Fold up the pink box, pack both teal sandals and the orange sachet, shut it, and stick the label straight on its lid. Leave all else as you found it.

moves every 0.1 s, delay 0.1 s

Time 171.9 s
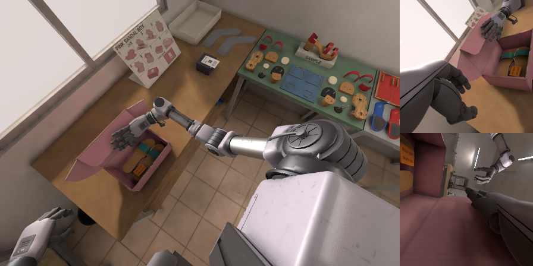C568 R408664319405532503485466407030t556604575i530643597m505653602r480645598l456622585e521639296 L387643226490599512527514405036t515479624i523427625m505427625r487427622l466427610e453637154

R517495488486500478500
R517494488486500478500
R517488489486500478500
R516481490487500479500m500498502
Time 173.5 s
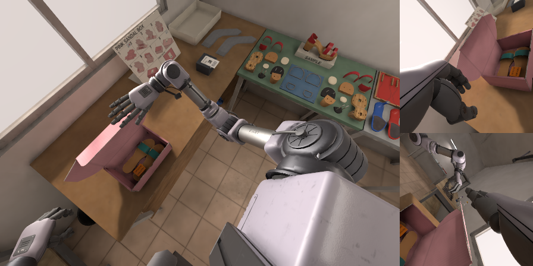C568 R437629323443579479457449426030t556604575i530643597m505654602r480645598l456622585e533636312 L387643226490599512527514405036t515479624i523427625m505427625r487427622l466427610e453637154

Rm500499501
Rt510492504i499495506m500497504
Rt522467520i498488512m500487512r501494506l500499501
Rt513438538i497473522m500474518r502483515l501494507
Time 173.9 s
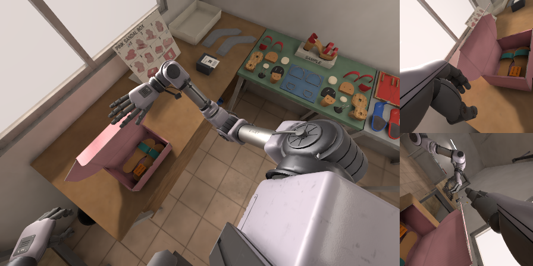C568 R437630323443579479457449426032t562599577i530640600m505652604r480644598l456622585e532636312 L387643226490599512527514405036t515479624i523427625m505427625r487427622l466427610e453637154

Rt479416544i497473519m500461518r502477517l503487513
Rt442416528m500471511r503473515l503485513
Ri499487506m500483504r502481509
Rt470473498m500493501r501487505l501495504
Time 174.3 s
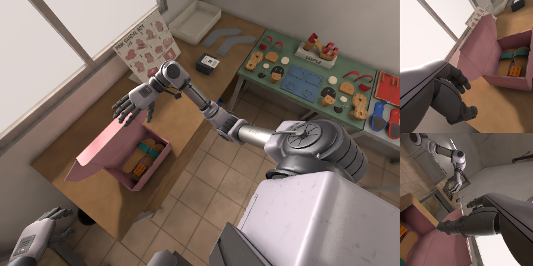C568 R437630323443579479457449426094t535503626i527612622m505612625r483615618l459608599e532636312 L387643226490599512527514405036t515479624i523427625m505427625r487427622l466427610e453637154

Rt489491498l501496503
Rt495497499
hold
R500499501499500499500t499502500i500496501m500498500r500499500l500498501
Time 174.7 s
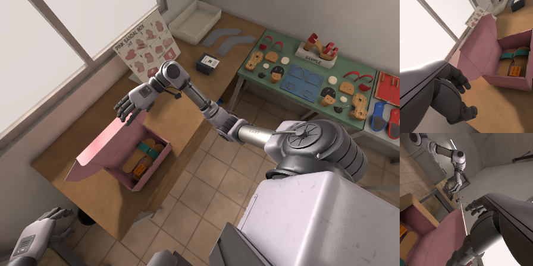C568 R437630323443579479457449426096t516487623i526606624m505607625r484607622l460603602e532636312 L387643226490599512527514405036t515479624i523427625m505427625r487427622l466427610e453637154

R499489511488505496500t500505501i499492501m500495500r500495500l501496502 L493502505506496492500
R499476523475512491500t500507501i499490501m500492500r501492500l501494503 L484506511513491483500
R499473531468516489500t500509501i499490500m500490500r501491500l501493503 L479507515517488479500
R499479531466517489500t500510500i499490500m500490500r501490500 L480508515517488478500
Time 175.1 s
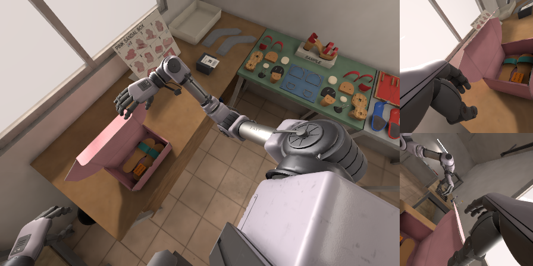C568 R437623329447578466444438445089t515494624i525596626m505600625r484600622l461597605e535631320 L383644229505597523537520409036t515479624i523427625m505427625r487427622l466427610e449635154

R500489530465517488500t500511500i499490500m500490500r501490500l501495502 L480509514518487477500
R499497529466516488500t500510500i499490500m500490500r501490500l501494503 L481509513517487478500
R499508530465517488500t500510500i499490500m500489500r501490500l502492502 L481509514517487478500
R500517530466517489500t500511500i499490500m500489500r501489500l502490501 L481509515517488478500
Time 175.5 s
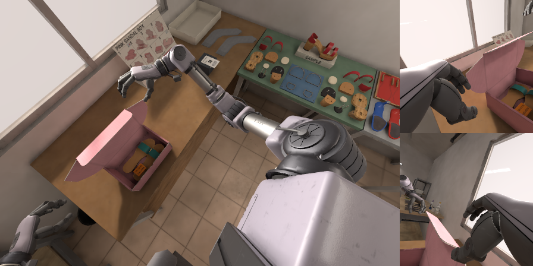C568 R436619342448563442424435496063t515507624i524583625m505587625r486587622l463590609e540629325 L376647236529582550561525425036t515479624i523427625m505427625r487427622l466427610e445633157

R501527529466517489500t500511500i500495500m500489500r501489500l502490500 L482511514517488478500
R501536529466517488500t500509500i500495500m500495500r500495500l502491500 L482511514518487478500
R501544527467517488500t500502500m500495500r500495500l501495500 L483511514517487478500
R501552527467517488500t500502500l501495500 L482510515517487477500
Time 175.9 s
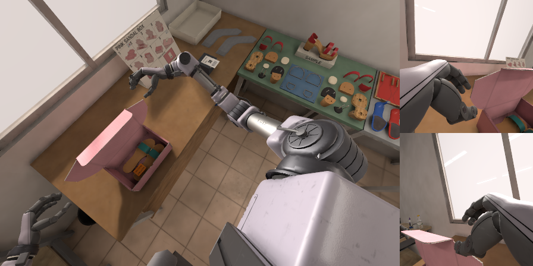C568 R436630354441539429420460544040t516520624i523574625m505575625r487576622l466577609e544631324 L368651244540553575581518444036t515479624i523427625m505427625r487427622l466427610e443633163

R500555525470515489500t500502500i500498500m500499500 L483510515517487478500
R500557522472514490500t500499500i500499500m500499500l500499500 L483511516517488479500
R500537513482509493500t499500500l500499500 L489508510511492486500
R500515505t499501500
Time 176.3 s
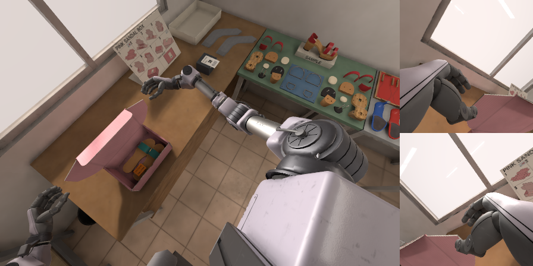C568 R436652364430518430429497570038t515520624i523572625m505573625r487573622l466574609e542632321 L361654251538519591592502461036t515479624i523427625m505427625r487427622l466427610e441632170

R500502501500501499500 L500500500500499499500
Rt500501500
hold
hold
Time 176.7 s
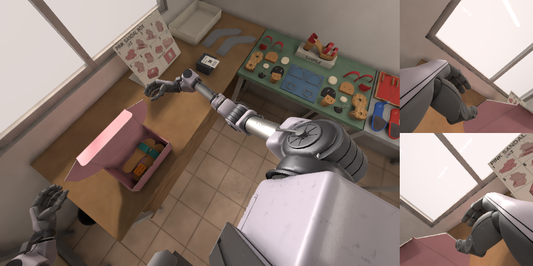C568 R436654365429517431430500572036t515521624i523572625m505572625r487573622l466573609e542632321 L361654251537517591593500463036t515479624i523427625m505427625r487427622l466427610e441632170

hold
hold
L500500501
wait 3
R497500493t500503500i500497500m500497500r500497500l501497500 L505500506t500498500i500502500m500502500r500503500l500502500
R493500487t500505500i499495500m500495500r500495500l501495500 L510500512t500496500i500504500m500504500r500505500l501504500
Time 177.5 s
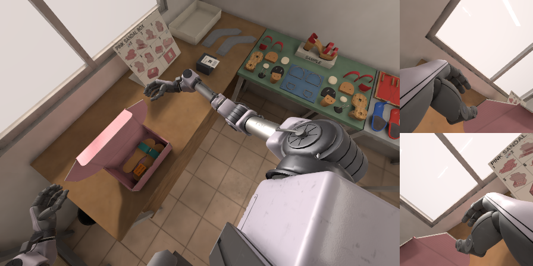C568 R436654364430518431430500572035t515522624i523571625m505572625r487572622l467572609e542633321 L361654252537517591593500463035t515478624i523428625m505428625r487428622l467427610e442633171

R491500484t500505500i499495500m500495500r500495500l501495500 L512500515m500504500r500505500l501504500
R490500484t500505500i499495500m500495500r500495500l501495500 L510500515t500496500i500504500m500504500r500505500l501505500
R490500485t500504500i499494500m500495500r500495500l501495500 L509500516t500497500i500504500m500504500r500505500l501505500
R490500486t500504500i499494500m500495500r500495500l501495500 L510500515t500497500i500504500m500504500r500505500l501505500
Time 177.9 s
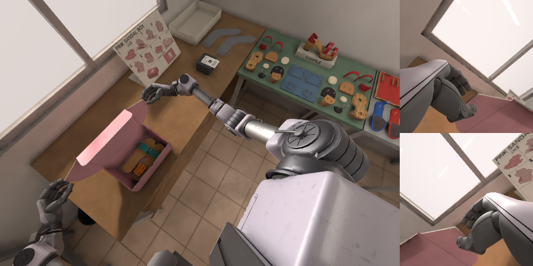C568 R431654357430517431430500571022t515528624i522564626m505565625r488565622l468565609e541636316 L366654259537517591593500463025t515473624i522433625m505433625r488435622l468433610e446636174

R494500491t500504500i499494500m500495500r500495500l501495500 L507500509t500497500i500504500m500504500r500505500l501506500
Rt500504500i499494500m500495500r500495500l501495500 L502500503t499497500i500504500m500504500r500505500l501506500
Rt500505500i499494500m500495500r500495500l501495500 Lt499496500i500504500m500505500r500505500l501506500
Rt500505500i499494500m500495500r500495500l501495500 Lt500496500i500504500m500505500r500505500l501506500
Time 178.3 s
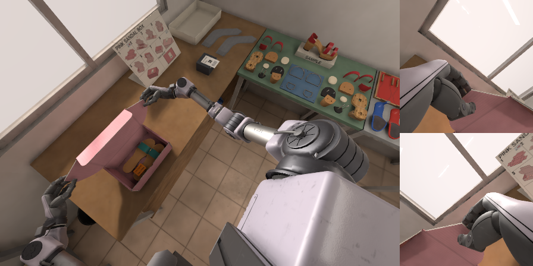C568 R430654354429517431430500572010t515533624i521556626m505558625r488559622l469559609e540637314 L367654261537517591593500463016t515470624i522438625m505439625r488441622l469441610e447637175

Rt500505500i499494500m500495500r500495500l501495500 Lt500496500i500504500m500505500r500505500l501506500
Rt500505500m500495500r500495500l501495500 Lt500496500i500504500m500505500r500506500l501505500
Rt500505500m500495500r500495500 Lt500496500i500504500m500505500r500505500
Rt501505498i500495498m500499499r500499499l501496500 Lt500496500i500504500m500505500
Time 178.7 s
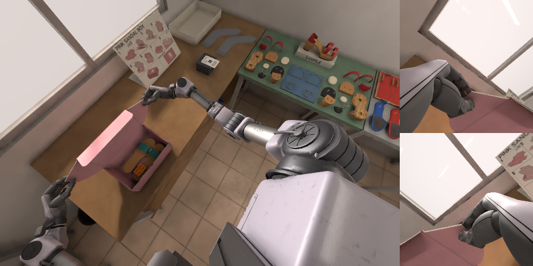C568 R430654355430518431430500572001t515537625i521552626m505553626r489554622l471553609e540637314 L367654261537517591593500463006t515465624i521443625m505445625r489447622l471447610e447637175

Rt502513495i499491497m500498498r500497499l501495500 Lt500499500i500505500m500504500r500501499
R501501498501500501500t503520491i499488495m500496497r500496498 L502501499501500501500t500501500i500505500
R509503493505500507500t503521491i499487495r500497499 L510503494505500507500t501495498i500501499m500501499r500502499l501503500
R519506487509500514500t503521492m500495498r500496498 L519506487509500514500t501486496i500504498m500502499
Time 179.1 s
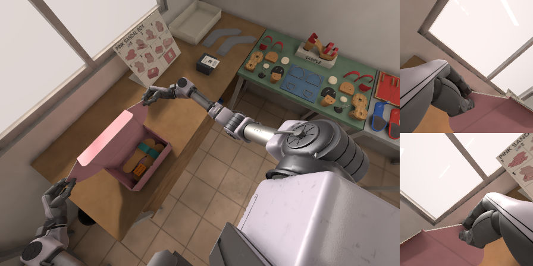C568 R431654353429517432430494571000t515539624i521551626m505553625r489553622l472548609e542637314 L369654261536516592593506463001t515464624i521448625m505448625r489448622l471448610e448638173

R525510483511500517500t502520492i499486494r500497499 L525510483511500517500t502480493i499507496m500504497r500502499
R525513483511500517500 L525512483512500517500t502480493i499509496m500506497r500504499
R524516484511500517500 L524515483512500517500t501482493i499510496m500508496r500504498
R524520484511500516500 L523518483511500516500
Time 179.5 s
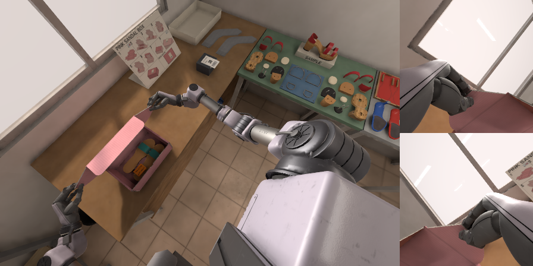C568 R441657347426509434435465568000t516539624i521551626m505552625r489552622l472548609e551639313 L379657254533509594587536467000t516460624i521448625m505447625r489447622l471450610e453640165

R523523485510500514500 L521521484510500514500r500505498
R521524487509500513500 L519523485509500513500r500505498
R518524489508500511500 L516523487507500511500
R515523491507500510500i499488495r500495498 L514522489506500509500i499507497
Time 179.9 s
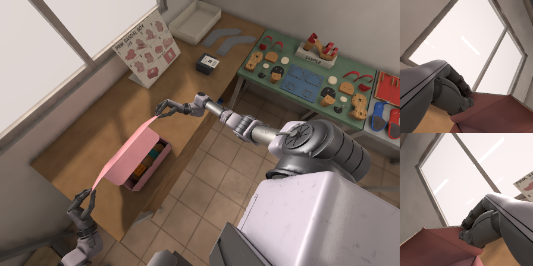C568 R450665341424503435445444562000t515538624i521550625m505553625r488556623l472548609e550639312 L387665248531502595578556473000t515462624i521450624m505447626r488444623l471450610e452639167

R510516494r501492497 L510516492503501505500
R503508498500500500500 L504507497500501500500i500505498r501512495
R493495504496500493500i499490496m500493496r501488495 L494494504495501494500
R485483510492500488500 L485483510492500488500
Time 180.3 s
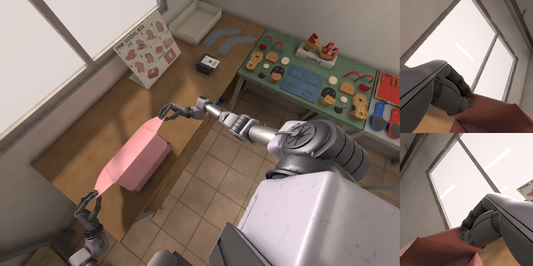C568 R450666341424502435446441561000t514538624i521549625m505554626r488558624l472548609e548639313 L388666248532502595576559473000t513462624i521450624m505446626r488442624l471450610e451639168

R480479513489500485500 L479478513490499484500
R478479515488501483500r501493497 L477479515489498482500t503481493r501508496
R477481516487503482500 L477481515488498481500
R479485514487505483500 L479485514489496482500
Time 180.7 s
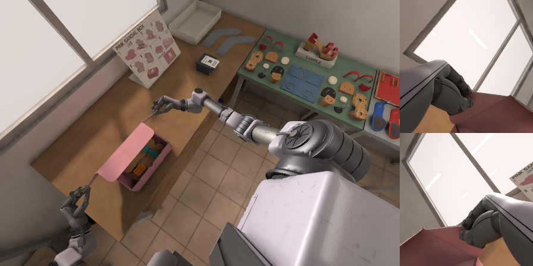C568 R441658346425509435436466569000t515538624i521550626m505553625r489554622l472548609e552640312 L379658254532509594588534467000t515462624i521449624m505448625r489446622l471450610e453640165

R489491506489510488500 L490491508493490486500
R500498497492515493500 L503497502497485489500i499506497r500505498
R510504485494518497500 L517503496499482492500
R512505479495518499500 L524505496501482495500
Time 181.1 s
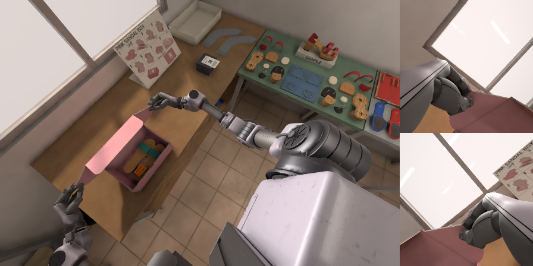C568 R440656347415511449447483583000t514539624i521551626m505553625r489554622l472548609e557645302 L378656255515511598597516483000t515461624i521449624m505447626r489445622l471450610e464645164

R511505474496515501500 L528505499502485497500
R509505471498511502500 L530505503502488498500
R505505470499508501500t504520492i499487495m500496498 L531505507502491499500
R502505470499506501500 L529505510502494499500
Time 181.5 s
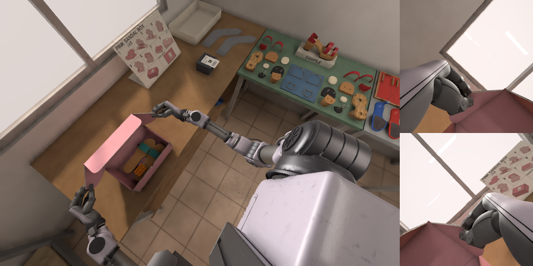C568 R444658337407508465464486592000t515538624i521552626m505552624r489551621l472548609e562650283 L389658255497508600599514502000t515461624i521448624m505448625r489448621l471450610e485650167

R498504470498505501500 L526503513501495499500
R495503474499504500500m500497499r500501500 L522503514501496499500
R495502483 L514502511t502480492i499508497r500500501
L507501507
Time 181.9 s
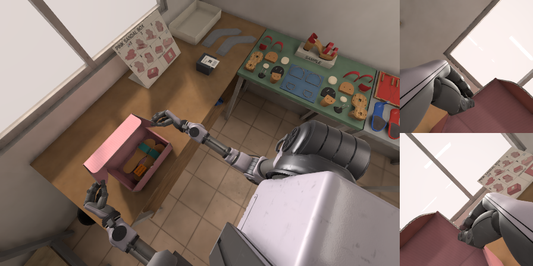C568 R443658328404507472471486595003t516534625i521552626m505553624r489550620l472548609e560651268 L397658259489507599599513510003t515465625i521447624m505446625r489451620l471450610e497651174

R497501495t502525490m500497500 Lt502477491i499508497m500508497r500501500
hold
Rt501519493i499490496m500498499 L503501504t501482494i500506498m500506498
R500500495500497500500t500507498i500497499m500499500 L506500502500503500500t500494498i500502499m500502499r500499500
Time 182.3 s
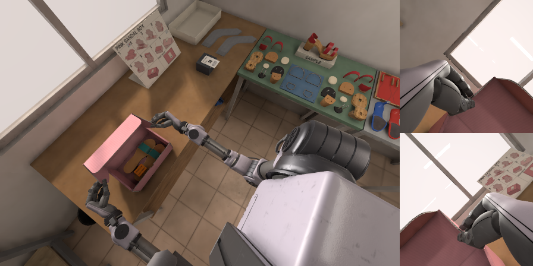C568 R443658328404507472471486595004t516534625i521552626m505553624r489551620l472548609e560651268 L397658259489507599599513510003t515465625i521447625m505446625r489451621l471450610e498651175

R502499494500495500500t501500500i500501500m500501500 L509498501500504500500t500501500i500499500m500499500
R502500493500494500500t500501500r500501500l500501500 L509499501499505500500r500498501l500499500
R500500494501494500500t500501500i500501501m500502500r500502500l500502500 L506500504499506501500i500499500m500499500r500498501l500498500
R498501493501494499500t500501499i500502500m500502500r500502500 L505500505500506501500t500500499m500499500r500498500
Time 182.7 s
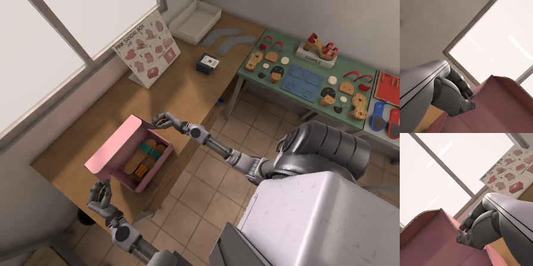C568 R444658326406507467466486593009t516530626i521554627m505554624r489552620l472549609e562651269 L400658259493507600599514505008t515468626i521445625m505445625r489449621l471450610e498651172

R497501492501494499500t500500499i501506501m500503500r500504500l499504500 L506501505500505500500t500501500i500498500m500497500r500496500l499496500
R498501493501495500500t500497498i501508499m500507500r499507501l498508500 L507501505499505500500t500504499i501494500m500493500r499492500l498490501
R498500493501496500500t499494498i501514498m500510500r499510501l497513501 L507500505499505501500t500507499i501489500m500490500r499491500l498488500
R498500493501496499500t499492499i501514497m500512501r499510501l497513500 L505500504499505501500t500508499i501485499m500489500r499487500l497488500
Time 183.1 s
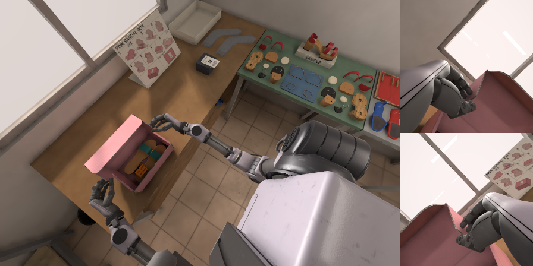C568 R444658322408508461460485590020t516527624i522564626m505561624r488560621l470558610e563651271 L403658261500508600599515499020t515472625i522437625m505437625r488441621l469440610e497651171

R497500493500495499500i501514496m500509501r499510500l497513500 L505501504499505500500t500505500i501487499r499488500l499493499
R497501494500495499500t500498501i500504500m500506501 L505501505499504500500t500501500i501491499l499493499
R498501494501495500500t500501501i500498502m500504501 L505501506500504501500i500500501
R498500495501496500500t500502500i499495502r500502500 L503500505500505501500i500504501
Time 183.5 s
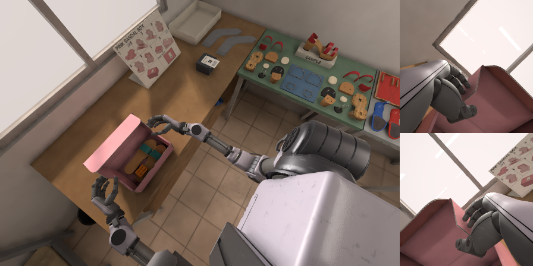C568 R443658319411509454454484587035t515522625i523574625m505571625r487569621l467570610e562651272 L406658263506509599598516492034t515477624i523425624m505430625r487430621l467430609e496651171

R497500496500496500500m500502500 L502500504499505500500i499505501
R497500498500497500500i500496500m500499500 Li500504500
L501500501i500504500
Ri500498500m500498500
